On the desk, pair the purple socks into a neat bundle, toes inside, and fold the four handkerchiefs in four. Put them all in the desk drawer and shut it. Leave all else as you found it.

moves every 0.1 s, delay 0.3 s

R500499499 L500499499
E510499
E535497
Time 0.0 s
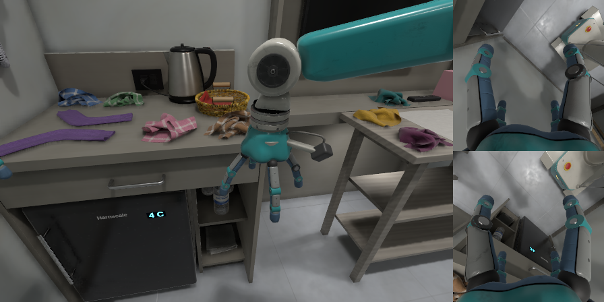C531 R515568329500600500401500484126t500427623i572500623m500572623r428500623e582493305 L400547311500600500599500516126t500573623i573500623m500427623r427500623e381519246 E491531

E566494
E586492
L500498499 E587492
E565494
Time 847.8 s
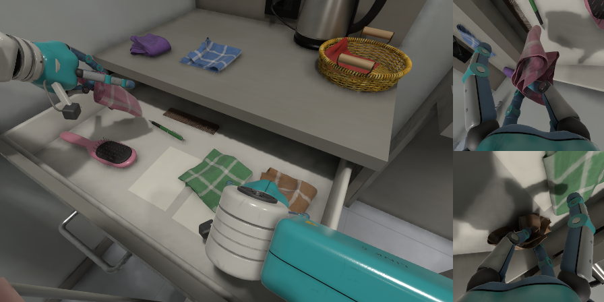C549 R517595299526578557536438569000t500497625i577500621m500511627r423500621e560532227 L435558352526562574479578442000t500502624i575500622m500490628r417500619e367480296 E531549

R497498493498498501500
R497500494498498501500
R497500495498499501500
R498500495
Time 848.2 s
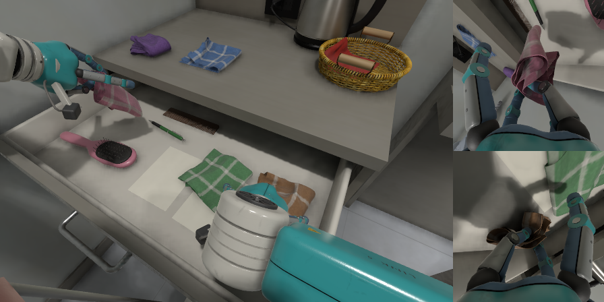C549 R516594297524579557536439570000t500497625i577500621m500511627r423500621e561532226 L435558352526562574479578442000t500502624i575500622m500490628r417500619e367480296 E531549

R498500496499500500500
hold
hold
hold
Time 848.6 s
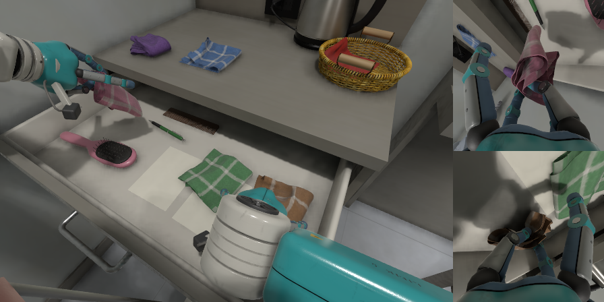C549 R515594294523580555535441572000t500497625i577500621m500511627r423500621e561533225 L435558352526562574479578442000t500502624i575500622m500490628r417500619e367480296 E531549

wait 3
R499500500500500501500
R499500499500501502500
R499501498500502502500
R498501499500502502500
R498501499499502502500
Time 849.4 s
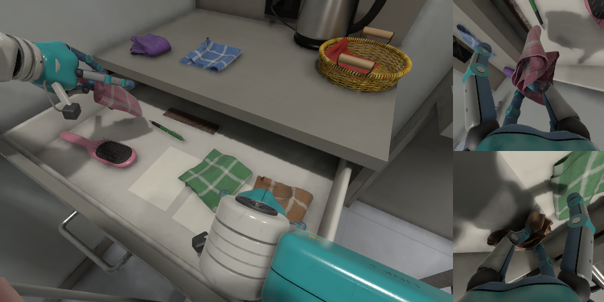C549 R514595294522581555536441573000t500497625i577500621m500511627r423500621e561533225 L435558352526562574479578442000t500502624i575500622m500490628r417500619e367480296 E531549

hold
R499500499500501501500
hold
hold
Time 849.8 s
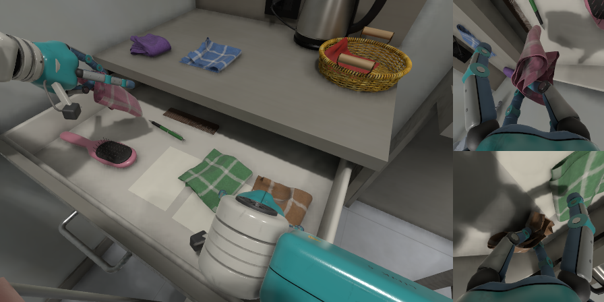C549 R514595294521582554539443572000t500497625i577500621m500511627r423500621e560534224 L435558352526562574479578442000t500502624i575500622m500490628r417500619e367480296 E531549

hold
Rt500509495i502500499m500484491r498500499
Rt500500497i509500495m500492494r491500495
Rt500491499i512500493m500501496r486500492
Rt500489499i515500491m500504497r488500492
Rt500489499i513500491m500506498r489500492
Rt500494499m500505500r493500494
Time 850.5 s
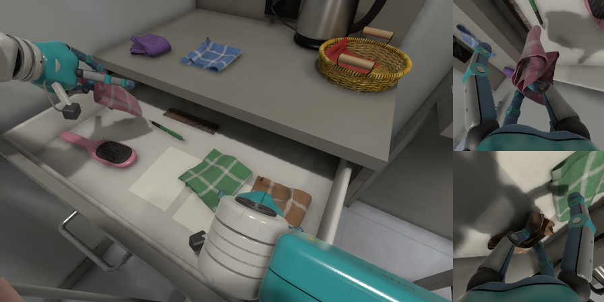C549 R514596294521582553541443572000t500497625i579500620m500510626r421500620e560534224 L435558352526562574479578442000t500502624i575500622m500490628r417500619e367480296 E531549

Rt500498500
Rm500501501r497500498
hold
hold
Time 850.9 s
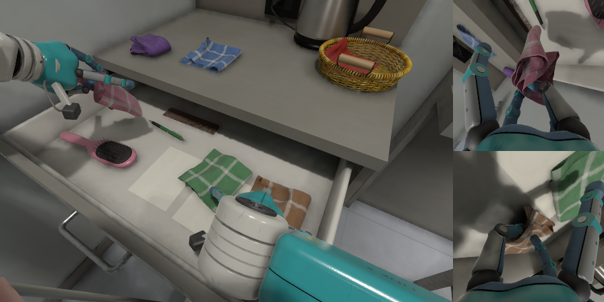C549 R514596294521582553540443572016t500485623i595500609m500514622r406500611e560534224 L435558352526562574479578442000t500502624i575500622m500490628r417500619e367480296 E531549

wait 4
R499497498500501501500
R498496497500503502500
R497495496501504503500
R496492495501505504500
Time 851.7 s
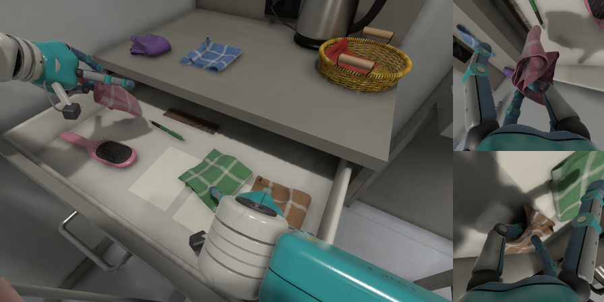C549 R514596294521582553541443572017t500485623i596500609m500515623r404500608e560534224 L435558352526562574479578442000t500502624i575500622m500490628r417500619e367480296 E531549

R497490495500505503500
R498489496500504503500e503499500
R498487497501502502500
R499486497501501501500
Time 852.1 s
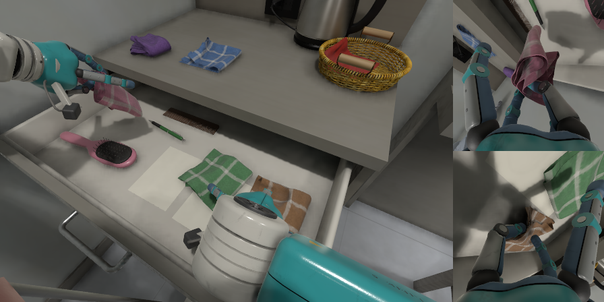C549 R512593292520583553548445568017t500485623i596500609m500515623r404500608e560535222 L435558352526562574479578442000t500502624i575500622m500490628r417500619e367480296 E531549

R500487497501501501500
R501487498501500500500
R501487499501499499500
R501486499501498499500
